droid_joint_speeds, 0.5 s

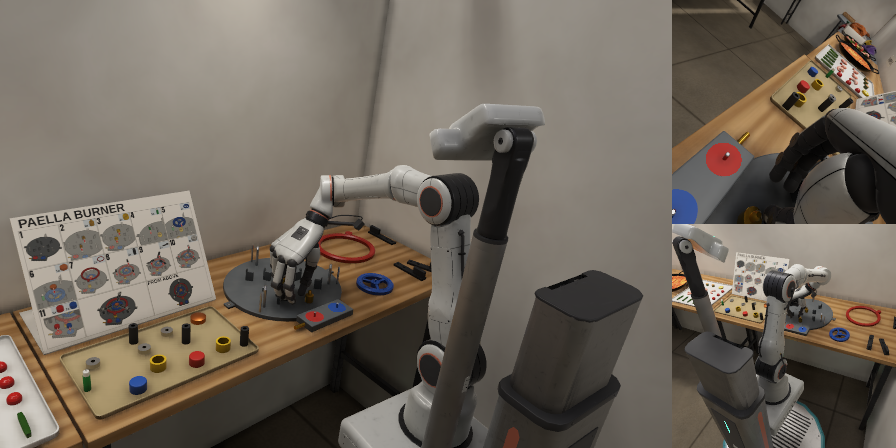R joints 0 11 102 7 97 -144, 503 120 48, 0 0 -100, -25 97 0, 27, tips 21 44 176, 34 92 178, 9 91 178, -14 57 94, -30 55 85. Torso joints 301. Base. Camera -480 796 760, 72 -57 -39, -58 -81 12

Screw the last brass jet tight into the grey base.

[0.10, 0.06, -0.07, -0.21, 0.25, -0.37, 0.79, 0.001, -0.002, 0.000, 0.000, 0.000, 0.000, 0.000, 0.000, 0.000, 0.000, 0.000, 0.000, 0.000, 0.000, 0.000, 0.000, 0.000, 0.000, 0.000]
